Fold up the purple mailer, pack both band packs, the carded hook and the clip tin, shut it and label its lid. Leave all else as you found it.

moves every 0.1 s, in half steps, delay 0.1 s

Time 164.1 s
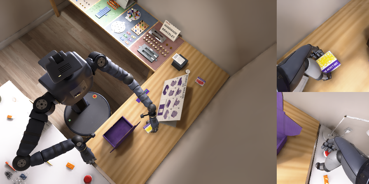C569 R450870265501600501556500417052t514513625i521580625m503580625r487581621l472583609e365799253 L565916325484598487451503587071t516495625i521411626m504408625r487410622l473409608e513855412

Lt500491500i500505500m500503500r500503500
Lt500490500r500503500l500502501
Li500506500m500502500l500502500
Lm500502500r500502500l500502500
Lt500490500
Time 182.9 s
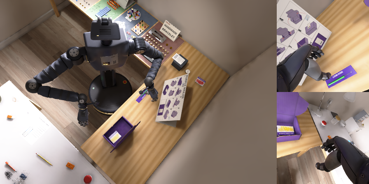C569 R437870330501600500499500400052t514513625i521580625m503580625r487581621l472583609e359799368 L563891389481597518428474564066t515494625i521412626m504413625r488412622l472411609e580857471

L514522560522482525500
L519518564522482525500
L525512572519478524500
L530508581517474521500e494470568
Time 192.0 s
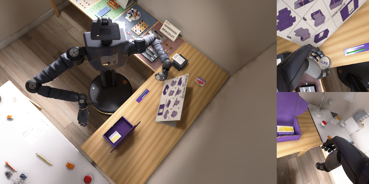C569 R437870330501600500499500400052t514513625i521580625m503580625r487581621l472583609e359799368 L579883427443580520429440537045t516481624i521421626m504422625r488427622l472425609e571845502

L438518408498516510500e581492426
L440516407496516506500
L437510406495516503500
L437506406493518499500
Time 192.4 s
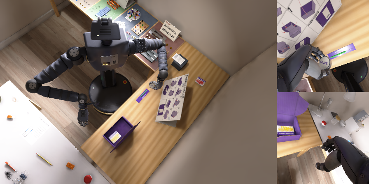C569 R437870330501600500499500400052t514513625i521580625m503580625r487581621l472583609e359799368 L565887408442577527438436546045t516481625i521421626m504422625r488427622l472425609e585847484

L435500407489518496500t500490498m500503499
L432496409486518494500
L430492410483518488500
L429488412481520485500
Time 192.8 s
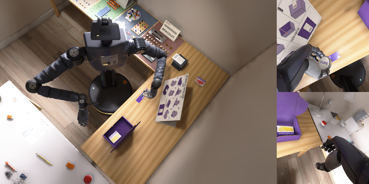C569 R437870330501600500499500400052t514513625i521580625m503580625r487581621l472583609e359799368 L552887388448581529443443559044t516481624i521422626m504422625r488427622l472425609e585855462

L428486415479520484500
L428484415477520485500
L427484418476522483500
L428486420476524483500
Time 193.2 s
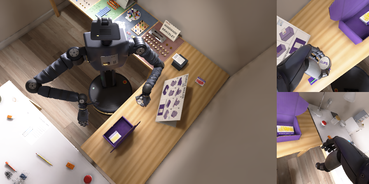C569 R437870330501600500499500400052t514513625i521580625m503580625r487581621l472583609e359799368 L537885370463590522447460575044t516481624i521422626m504422625r488427622l472425609e577861441

L429490421477526485500
L427492422477528485500
L427498422479528486500
L428504420482530487500t499490499
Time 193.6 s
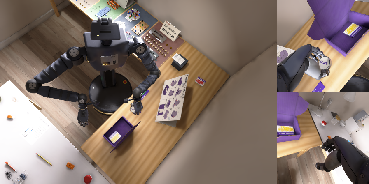C569 R437870330501600500499500400052t514513625i521580625m503580625r487581621l472583609e359799368 L522883352478597513460479589044t516481624i521422626m504422625r488427622l472425609e568862425

L428508420483532488500
L430512419486534489500
L431518421488534490500
L431522421489534492500
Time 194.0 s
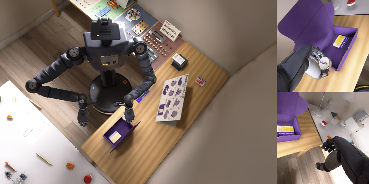C569 R437870330501600500499500400052t514513625i521580625m503580625r487581621l472583609e359799368 L507885334490599506482492598045t514482625i521422626m504422625r488427622l472425609e559860411

L431526421491536491500
L432528422492536493500
L434528421492536493500
L439528428492532493500t501491499i500507499
